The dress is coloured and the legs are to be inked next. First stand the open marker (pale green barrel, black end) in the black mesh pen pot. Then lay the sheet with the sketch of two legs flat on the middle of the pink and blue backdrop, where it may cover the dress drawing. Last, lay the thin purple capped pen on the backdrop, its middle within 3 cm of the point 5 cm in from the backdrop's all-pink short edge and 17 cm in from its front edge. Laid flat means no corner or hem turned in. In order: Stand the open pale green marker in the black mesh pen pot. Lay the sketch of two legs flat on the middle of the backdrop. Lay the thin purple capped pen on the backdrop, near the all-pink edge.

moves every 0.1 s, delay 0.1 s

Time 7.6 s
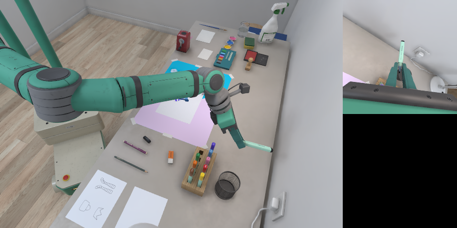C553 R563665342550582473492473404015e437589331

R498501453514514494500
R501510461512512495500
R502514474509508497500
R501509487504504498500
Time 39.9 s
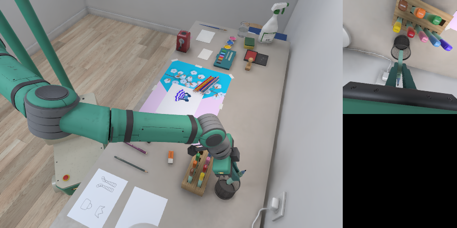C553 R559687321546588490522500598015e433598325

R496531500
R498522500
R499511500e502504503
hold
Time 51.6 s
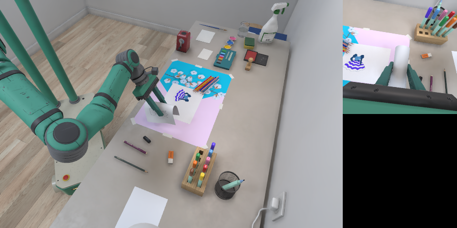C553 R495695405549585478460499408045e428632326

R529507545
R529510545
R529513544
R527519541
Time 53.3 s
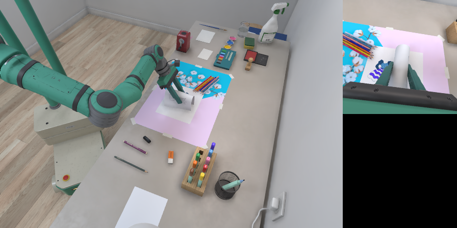C553 R516711436549584478460500408045e445640362

R500500500
R500500501500500500500
R500500501500500500540
R500501501500500500540
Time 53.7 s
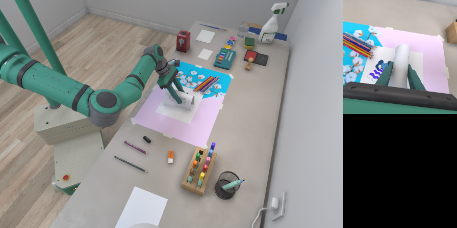C553 R516711436549584478460500408048e445640362

R500502500500500500540
R500502501500500500527
R498496499
R495487492
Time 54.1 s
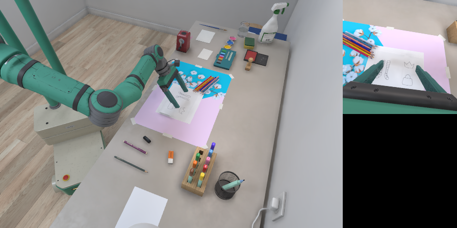C553 R516712437549584479460500408112e445640363

R488481483
R479481473500501500500
R471485465500502500500e486495462
R468491462e482497460
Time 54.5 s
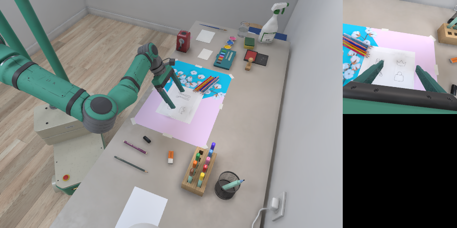C553 R509704428549584478459500409112e443638355

R466495462500502501500e483489460
R466497461500503501500e485481461
R465500461e481486463
R465502461499502501500
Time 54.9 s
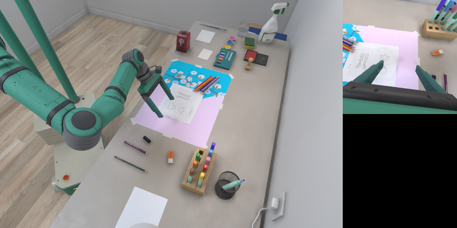C553 R494702411549584477457501410112e435633337

R465503461499503501500
R465503461
R466504462500502501500
R466505461500502501500e465497466
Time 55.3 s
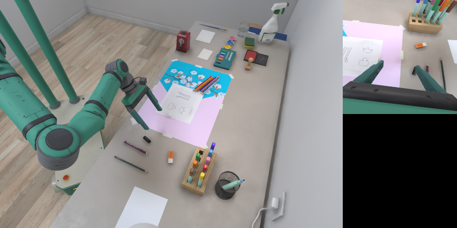C553 R481703397548584476455500411112e423633321

R466506461500503500500e463495468
R466508462e461495469
R469509465500502501500
R474510470
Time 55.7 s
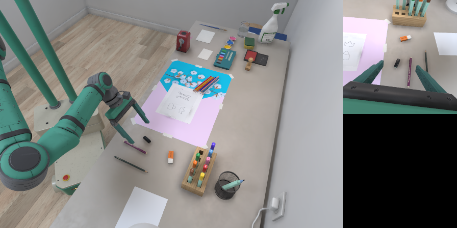C553 R466706380548584475452501412112e406631306

R482508479
R492504491
R498501498
hold
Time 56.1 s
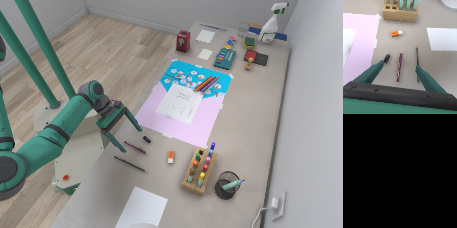C553 R458709371547585474451501413112e394630299

hold
hold
R502508499499500500460
R504516497499500500460
R503519498500500500460e499507502
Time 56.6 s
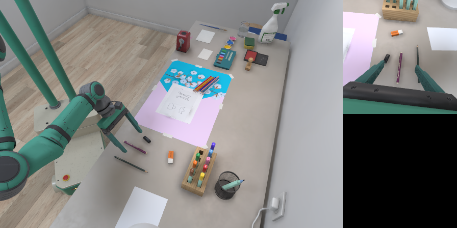C553 R459711371546584473451500413091e395631300

R502519499501500500460e499507502
R501518500500500500467e499508502
R500516499500500500500e499508502
R500509500
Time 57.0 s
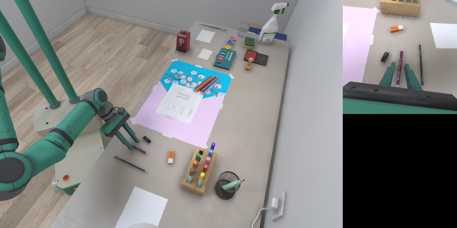C553 R460719370546585473451500413034e395635301

R500503500
hold
hold
hold
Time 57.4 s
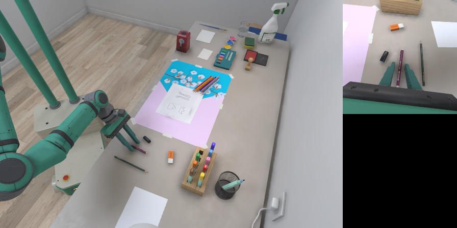C553 R460721370546585474451500413034e394636301

R500500500
R501500500500500500466
hold
R500500501
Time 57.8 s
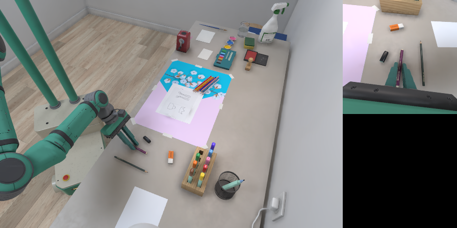C553 R460721370546585474451500413009e394636301

hold
R500495501
R502486501
R505480504
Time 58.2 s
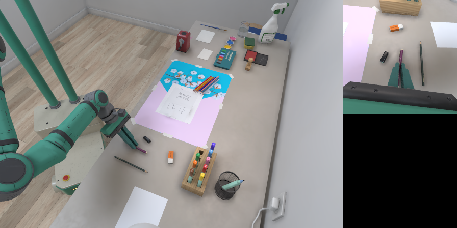C553 R460719370546585474451500413008e394636301

R508478508
R508482506
hold
hold
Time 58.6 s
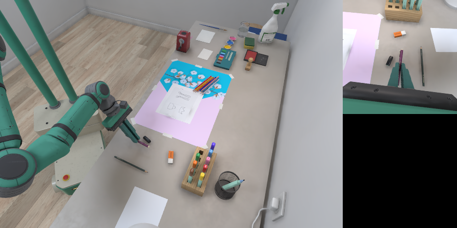C553 R463711373546585474451500413008e398633302

Re500496499
hold
hold
R513496512500499500500
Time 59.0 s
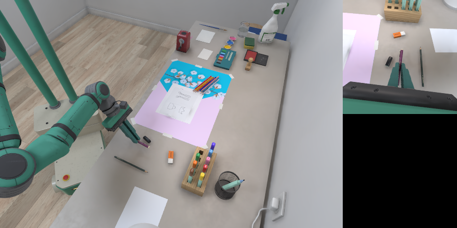C553 R463711372546585474450500413008e398632302

R526492524500498500500
R535493533500497500500
R539496536500496499500e539501529
R540500538500495499500e539501532
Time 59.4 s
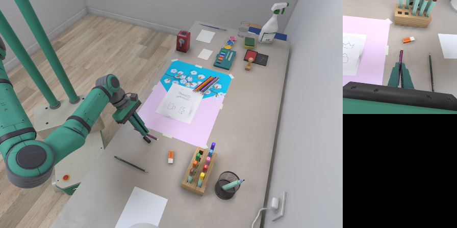C553 R474709383547585475453500412008e408633308

R539505537500495500500e534504532
R536514534500496500500e528508531
R532521530501497499500e522511529
R521524520
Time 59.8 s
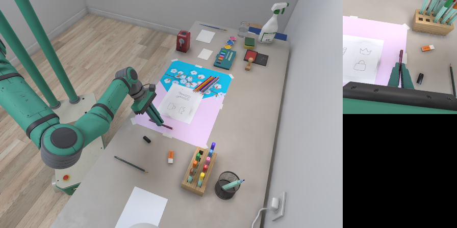C553 R491713398548585477458499409008e424635323

R510522509
R503514503
R500505500500499500500
hold
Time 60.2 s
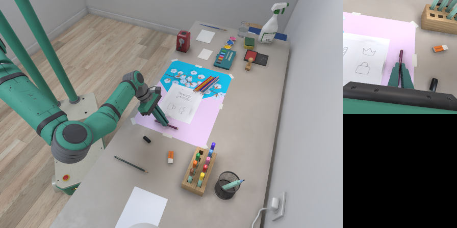C553 R495721402549584478459500409008e427639329

hold
R500499500500500500540
hold
hold
